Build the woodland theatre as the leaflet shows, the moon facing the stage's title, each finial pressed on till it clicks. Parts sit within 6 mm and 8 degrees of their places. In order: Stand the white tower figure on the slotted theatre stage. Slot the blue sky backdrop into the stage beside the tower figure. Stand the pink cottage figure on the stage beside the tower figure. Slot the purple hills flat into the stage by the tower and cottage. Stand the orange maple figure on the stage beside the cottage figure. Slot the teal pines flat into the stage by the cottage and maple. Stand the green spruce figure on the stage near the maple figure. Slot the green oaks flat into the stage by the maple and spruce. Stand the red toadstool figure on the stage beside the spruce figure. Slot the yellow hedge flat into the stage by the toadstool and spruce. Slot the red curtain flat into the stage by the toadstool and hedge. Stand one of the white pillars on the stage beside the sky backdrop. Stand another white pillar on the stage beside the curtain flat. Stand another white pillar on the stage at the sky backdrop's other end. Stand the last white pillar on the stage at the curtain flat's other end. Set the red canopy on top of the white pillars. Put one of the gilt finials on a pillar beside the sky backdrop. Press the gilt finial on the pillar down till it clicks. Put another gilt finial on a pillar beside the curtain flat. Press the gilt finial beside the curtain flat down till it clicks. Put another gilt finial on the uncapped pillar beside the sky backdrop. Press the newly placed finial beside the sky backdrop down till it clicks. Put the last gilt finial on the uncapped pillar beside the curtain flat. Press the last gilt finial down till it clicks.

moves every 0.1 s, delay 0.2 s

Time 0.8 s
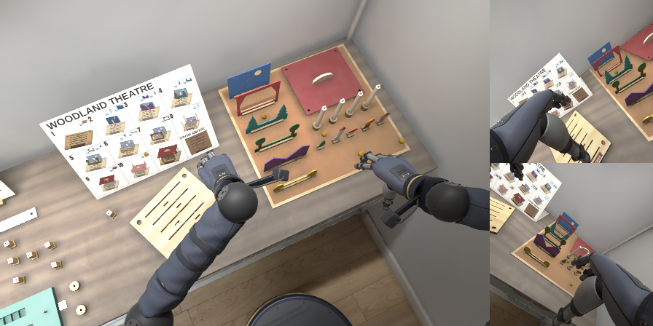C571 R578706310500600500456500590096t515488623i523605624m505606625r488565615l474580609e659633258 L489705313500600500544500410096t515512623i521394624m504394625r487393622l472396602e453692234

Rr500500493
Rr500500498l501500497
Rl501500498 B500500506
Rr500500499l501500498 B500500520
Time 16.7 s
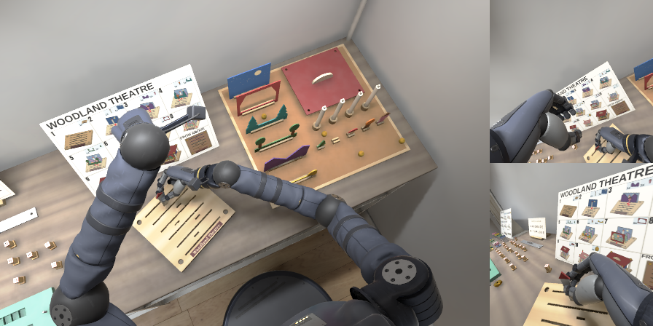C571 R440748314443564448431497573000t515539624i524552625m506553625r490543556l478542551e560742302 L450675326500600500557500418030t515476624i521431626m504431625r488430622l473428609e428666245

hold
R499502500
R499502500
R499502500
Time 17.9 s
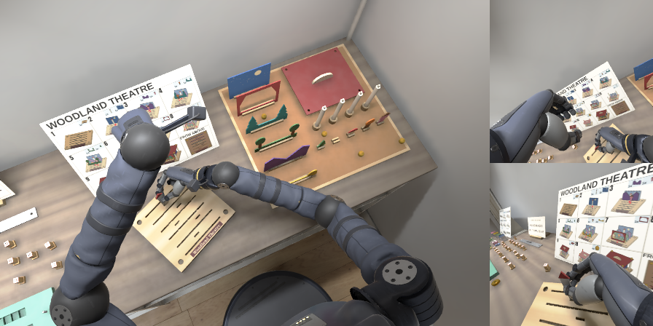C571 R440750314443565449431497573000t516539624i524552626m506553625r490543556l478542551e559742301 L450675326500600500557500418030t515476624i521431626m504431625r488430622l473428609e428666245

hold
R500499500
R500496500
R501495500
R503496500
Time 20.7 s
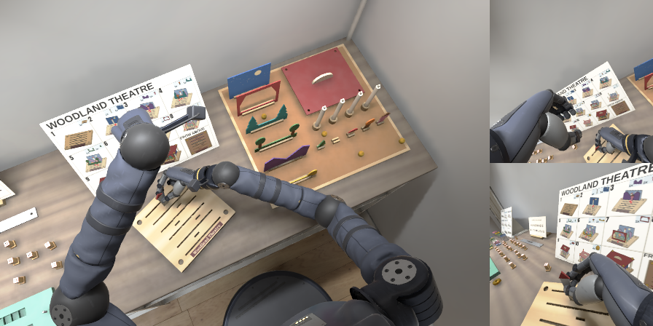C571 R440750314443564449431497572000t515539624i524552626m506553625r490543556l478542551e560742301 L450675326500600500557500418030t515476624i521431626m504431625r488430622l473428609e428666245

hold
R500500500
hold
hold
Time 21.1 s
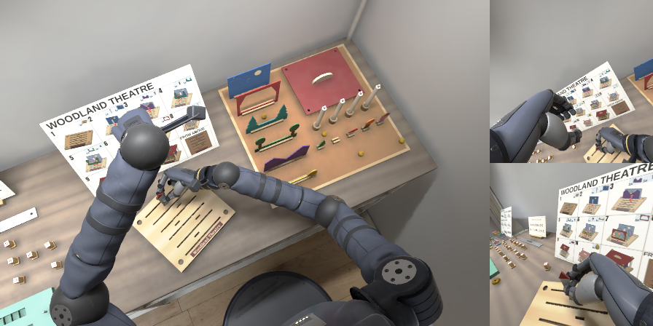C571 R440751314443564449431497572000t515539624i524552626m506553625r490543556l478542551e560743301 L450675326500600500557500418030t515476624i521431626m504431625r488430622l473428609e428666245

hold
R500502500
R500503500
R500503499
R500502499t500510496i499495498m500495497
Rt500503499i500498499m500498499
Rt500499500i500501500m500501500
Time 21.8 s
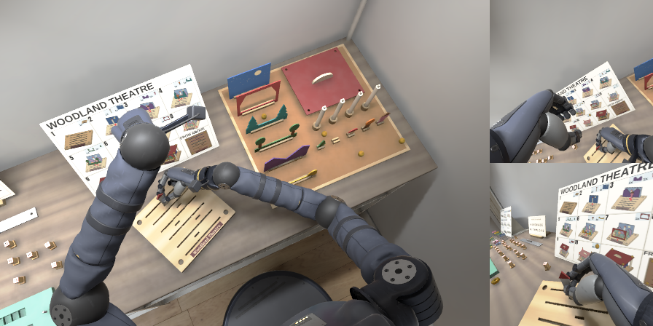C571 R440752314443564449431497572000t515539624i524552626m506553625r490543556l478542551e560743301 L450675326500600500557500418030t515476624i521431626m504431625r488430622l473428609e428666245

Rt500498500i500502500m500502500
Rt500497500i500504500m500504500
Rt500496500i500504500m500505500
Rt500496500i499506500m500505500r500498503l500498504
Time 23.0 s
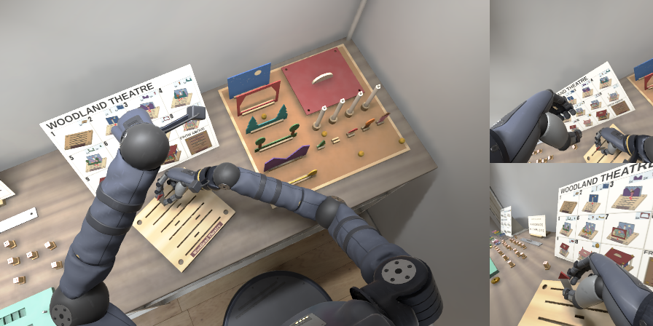C571 R440752314443564449431496572011t515533624i524560625m506560625r490541563l478540557e560743301 L450675326500600500557500418030t515476624i521431626m504431625r488430622l473428609e428666245

R500500499r500499501l501500501
Rr500499501
hold
R500500500
R502498502
R505494505
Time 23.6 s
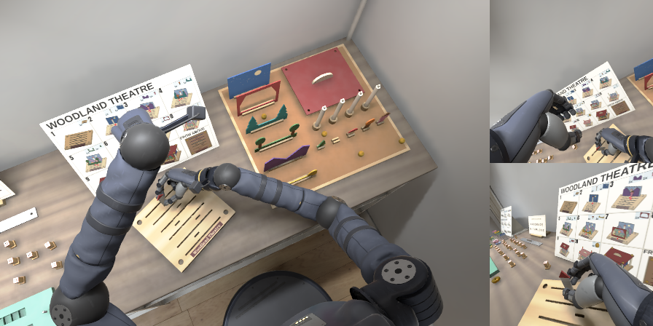C571 R441752313443564449431497572011t515533624i524560625m506560625r490540566l479539559e560743301 L450675326500600500557500418030t515476624i521431626m504431625r488430622l473428609e428666245

R508489510
R512485514
R517484517501501499500t500497500i500503500m500503500
R523488520502502497500
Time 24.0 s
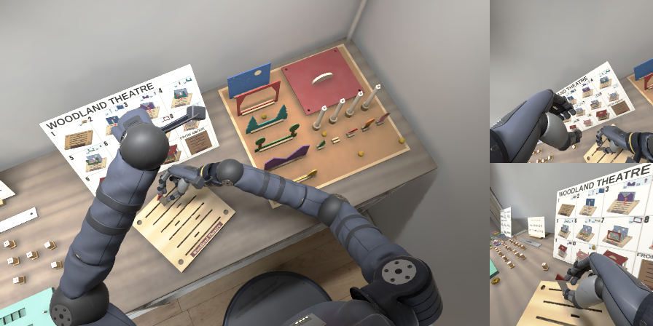C571 R443749316443564449431497572011t515533624i524560625m506560625r490540566l479539559e562742302 L450675326500600500557500418030t515476624i521431626m504431625r488430622l473428609e428666245

R529491524503503495500i500502500
R535491529504503494500t500499500
R538491531505504494500
R539491531505505494500
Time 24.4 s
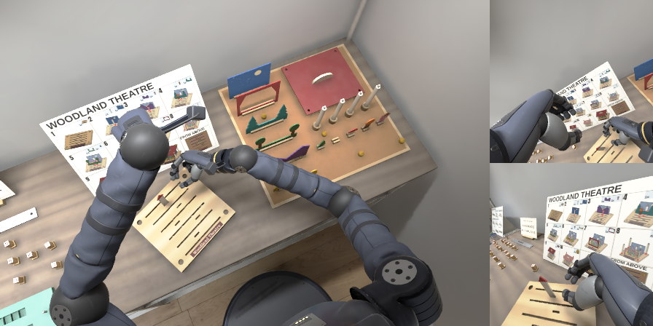C571 R454744326445569453433497574017t515531624i524563625m506563625r490540566l479539559e569739307 L450675326500600500557500418030t515476624i521431626m504431625r488430622l473428609e428666245

R539492531505504494500e528485513
R538492532505504493500e527483513
R537492533505505493500
R536492534504504494500
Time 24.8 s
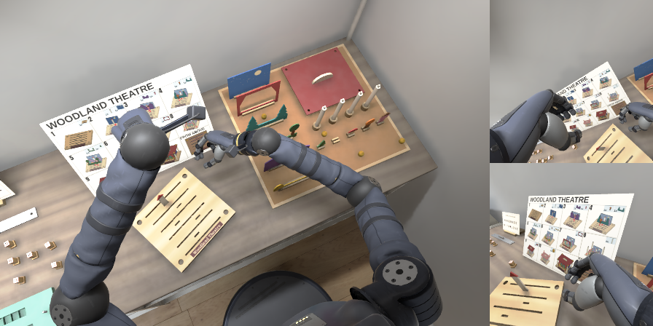C571 R474740343450579464439497579017t515531624i524563625m506563625r490540566l479539559e584732314 L450675326500600500557500418030t515476624i521431626m504431625r488430622l473428609e428666245

R534491536504504494500
R532491537504504494500
R531492539505504494500
R529492540505504494500
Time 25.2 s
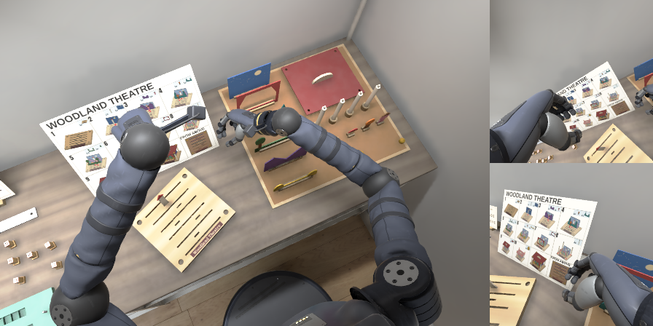C571 R489737359455585472444498583017t515531624i524563625m506563625r490540566l479539559e592725318 L450675326500600500557500418030t515476624i521431626m504431625r488430622l473428609e428666245

R527492541504504495500
R525492543504504495500
R524493544504504495500
R522492545504503495500
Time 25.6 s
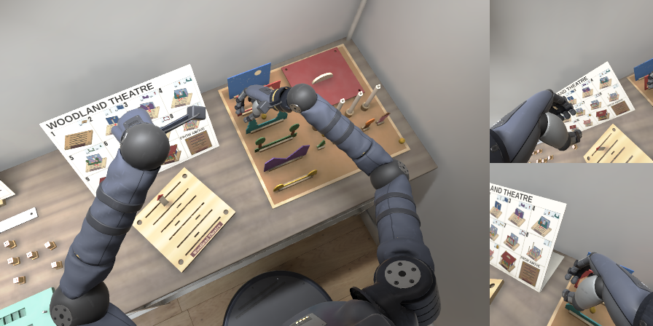C571 R500734375460589479448497585017t515531624i524563625m506563625r490540566l479539559e594721320 L450675326500600500557500418030t515476624i521431626m504431625r488430622l473428609e428666245

R520492545503503495500
R519492545503504495500
R519493545504504495500
R520493546504503496500
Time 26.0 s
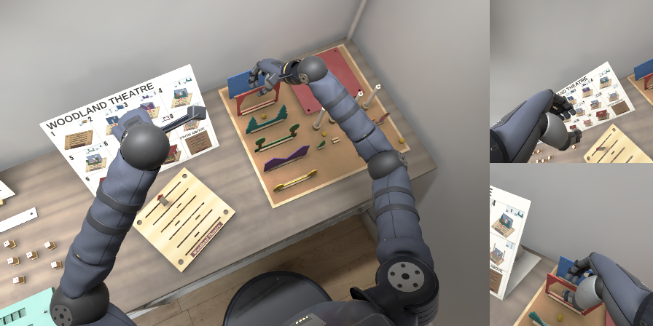C571 R510730395466593485452496588017t515531624i524563625m506563625r490540566l479539559e591713325 L450675326500600500557500418030t515476624i521431626m504431625r488430622l473428609e428666245

R518501542505504495500
R514515534506505494500
R509529523506505494500
R503538510505504494500
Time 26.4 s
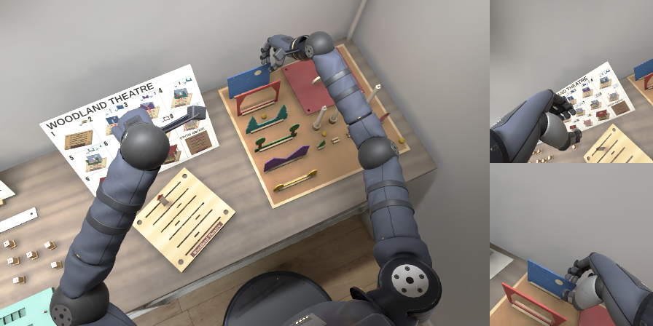C571 R518730415472596493457494590017t515531624i524563625m506563625r490540566l479539559e582704329 L450675326500600500557500418030t515476624i521431626m504431625r488430622l473428609e428666245

R499536501504503495500
R499525499503502497500
R500513499502502498500
R500505499
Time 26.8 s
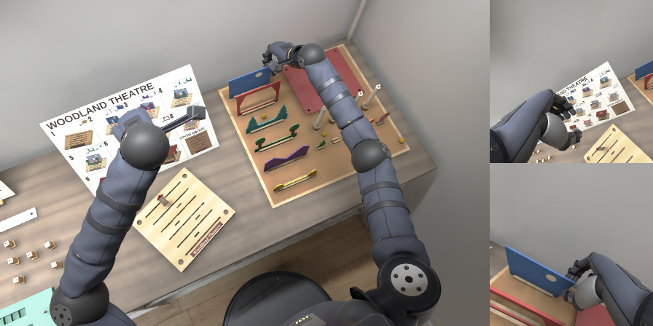C571 R520746419480598500461492592017t515531624i524563625m506563625r490540566l479539559e579708328 L450675326500600500557500418030t515476624i521431626m504431625r488430622l473428609e428666245

R500501499500500500500
R500500500
hold
hold
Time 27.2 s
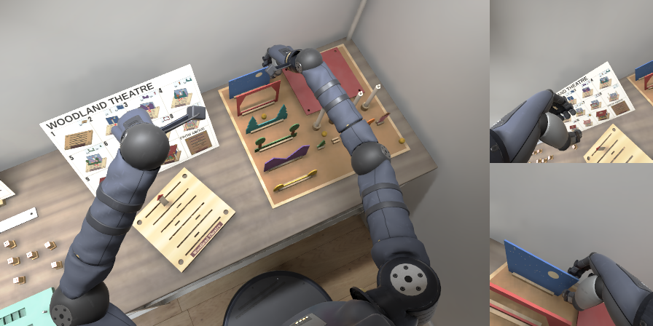C571 R520747419481598501462491592017t515531624i524563625m506563625r490540566l479539559e579709327 L450675326500600500557500418030t515476624i521431626m504431625r488430622l473428609e428666245

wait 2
R498505498502500501500
R496511497503500501500
R496516497503500501500
R496517497503500502500e505509496
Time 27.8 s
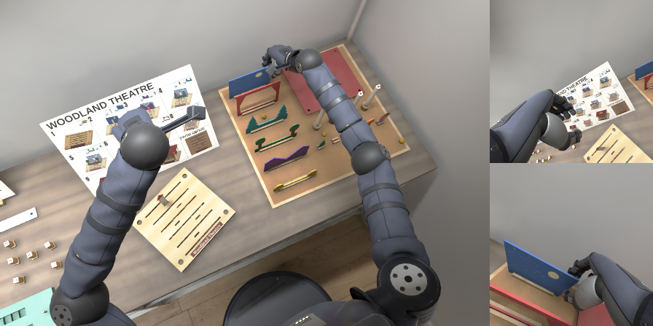C571 R519749419480598503462489592017t515531624i524563625m506563625r490540566l479539559e580711327 L450675326500600500557500418030t515476624i521431626m504431625r488430622l473428609e428666245

R496516498502500501500
R498512500
R498507500
hold
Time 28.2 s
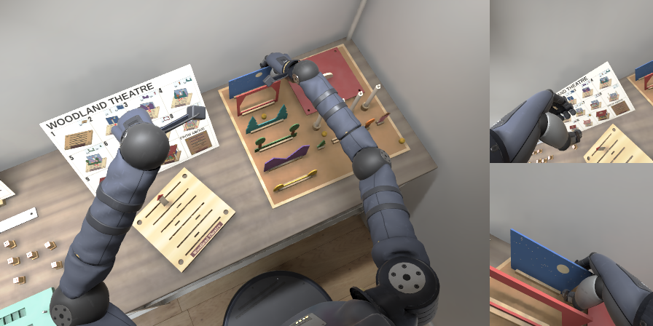C571 R517755418478597506462486591017t515531624i524563625m506563625r490540566l479539559e580714325 L450675326500600500557500418030t515476624i521431626m504431625r488430622l473428609e428666245

hold
Rt500504500i500496500m500496500
Ri500495500m500495500
Rt500504500i500495500m500495500
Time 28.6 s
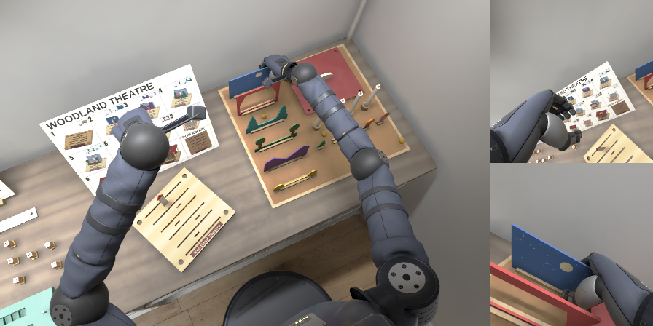C571 R517757418479597506462486591017t515531624i524563625m506563625r490540566l479539559e580714325 L450675326500600500557500418030t515476624i521431626m504431625r488430622l473428609e428666245

Rt500504500i500494500m500495500
Rt500504500i500494500m500495500
Rt500504500i500494500m500495500
Rt500504500i500495500m500495500
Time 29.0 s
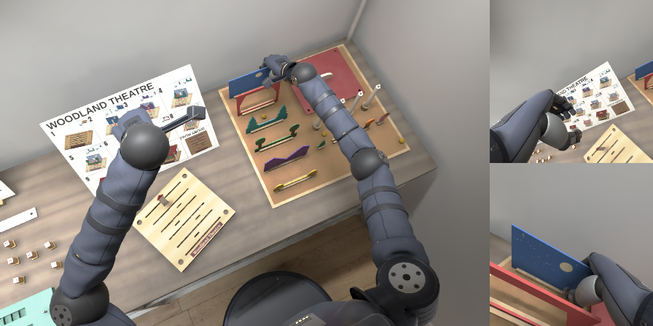C571 R517757418478597506462486591006t515536624i524556626m506557625r490540566l479539559e580714325 L450675326500600500557500418030t515476624i521431626m504431625r488430622l473428609e428666245

Rt500504500i500499499m500500499
Rt500502499i499496498m500498498
Rt501510497i498492497m500494497r500500498l500500499
Rt502517493i497489496m500490496r500500497l500500497
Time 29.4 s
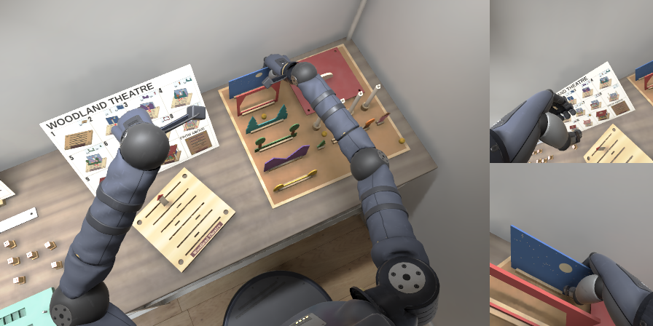C571 R517756418478597506462486591000t515539625i524553627m506554626r490540566l479539559e580714325 L450675326500600500557500418030t515476624i521431626m504431625r488430622l473428609e428666245

Rt502520492i497489495m499491496l501500497
Rr500500497
Rr500500497l501501498
R501499499l500500498
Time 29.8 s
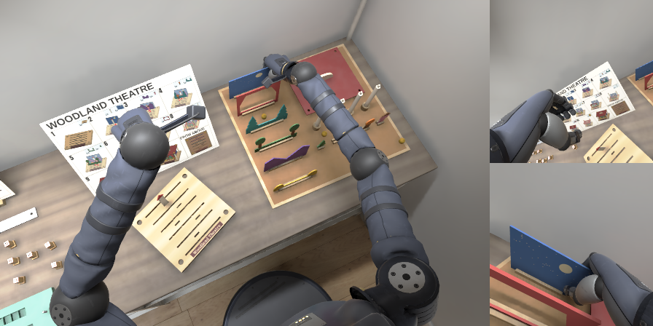C571 R517756418478597506462486591000t515539624i524551626m506552625r490540563l479539557e580714325 L450675326500600500557500418030t515476624i521431626m504431625r488430622l473428609e428666245

R501495499r500500497l500500498
R501490499l500500498
R501485499
R502484499i498491496m500494497r500501497l500501498
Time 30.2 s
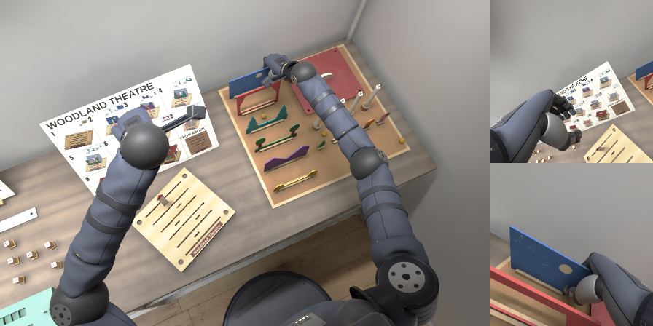C571 R517756418479598506462486591000t515539624i524551626m505552625r490540560l479539554e579714325 L450675326500600500557500418030t515476624i521431626m504431625r488430622l473428609e428666245

R502490500
hold
Rr500501499l500501499
hold
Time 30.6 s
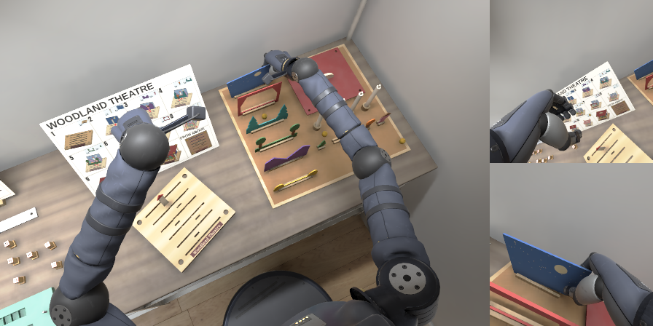C571 R517751418479598506462486591000t515538624i524550626m506551624r490541557l478540552e581713326 L450675326500600500557500418030t515476624i521431626m504431625r488430622l473428609e428666245

hold
Ri497492496r499501499l500501499
R500499499
R500499499
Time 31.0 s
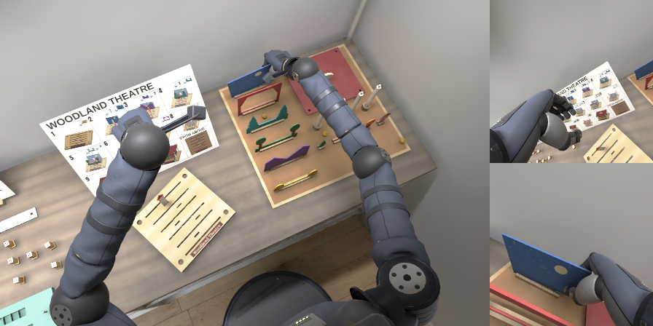C571 R517751418479598506462486591000t515538624i524550626m506551624r490542557l478541551e581713326 L450675326500600500557500418030t515476624i521431626m504431625r488430622l473428609e428666245

hold
hold
R500502499
R500505500
R500509500
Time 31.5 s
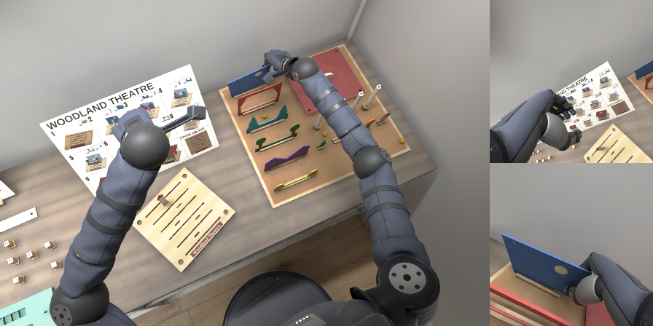C571 R517751418479597506462486591000t514538624i523550626m506551624r489542556l478542551e581713326 L450675326500600500557500418030t515476624i521431626m504431625r488430622l473428609e428666245

R499510499
R500509499
R500510499
hold
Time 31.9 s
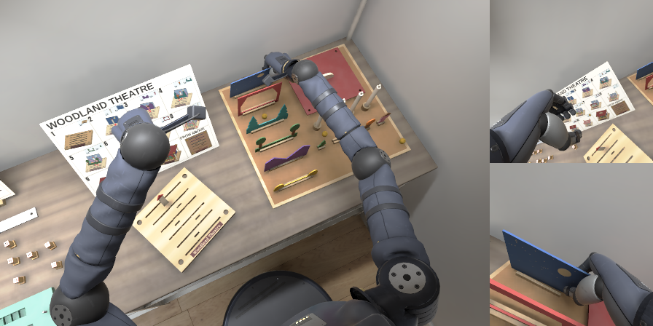C571 R517754418478597507462485591000t514538624i523550625m506552625r489542556l478542551e580714326 L450675326500600500557500418030t515476624i521431626m504431625r488430622l473428609e428666245

Rt503516494i499494498m500496499r500501500
Rt501506498i500498499m500499499r500501500
Rt500499500i500501500m500501500r500499500
Rt500498500i500502501m500502500r500499500
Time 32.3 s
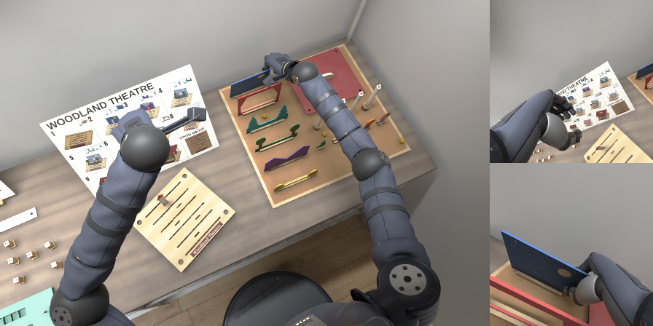C571 R517754418478597507462485591000t514538624i524550626m506552625r490543556l478542551e580714325 L450675325500600500557500418030t515476624i521431626m504431625r488430622l473428609e428666245

Rt500498500i500504501m500504500
Rt500497499i500507501m500505500
Rt501494499i501513500m500507500r500499502l501498503
Ri501515499m500506501r500499506l501497504
